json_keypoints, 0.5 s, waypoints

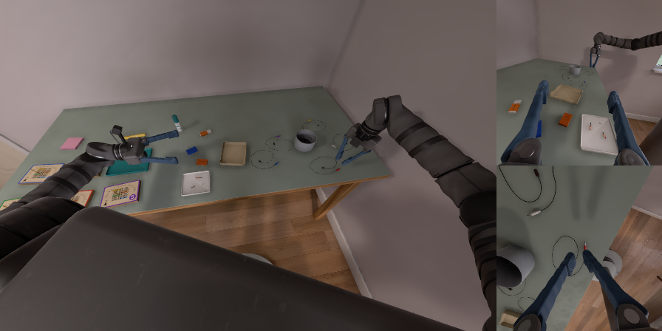R 626 -244 67, 0 7 -100, -59 -81 -5, 16. L 417 415 159, 49 -87 -7, -87 -49 -2, 124. Camera 89 21 636, 55 17 -82, 29 -96 0
{"right": {"points": [626.8, -252.4, 186.9, 636.9, -229.6, 68.1, 615.8, -258.7, 66.2]}, "left": {"points": [359.0, 519.2, 167.7, 354.5, 379.7, 158.0, 480.3, 449.8, 160.7]}}

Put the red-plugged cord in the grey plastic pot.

{"right": {"points": [619.4, -254.1, 170.5, 631.6, -241.2, 50.4, 607.1, -267.6, 50.5]}, "left": {"points": [358.9, 519.1, 167.8, 354.4, 379.5, 158.1, 480.2, 449.6, 160.9]}}
